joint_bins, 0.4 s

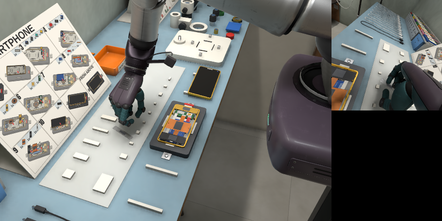R joints -5 74 -36 87 -98 -73 34, 496 -47 36, -12 2 -99, 24 97 -2, 6, tips 17 31 105, 18 60 107, 6 43 72, -10 40 65, -22 40 58. Torso joints 854. Camera 189 556 674, 25 -71 -66, -94 -34 1

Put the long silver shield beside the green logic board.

132 136 132 110 135 131 144 17 128 129 129 128 130 129 128 128 129 128 128 129 128 127 129 128
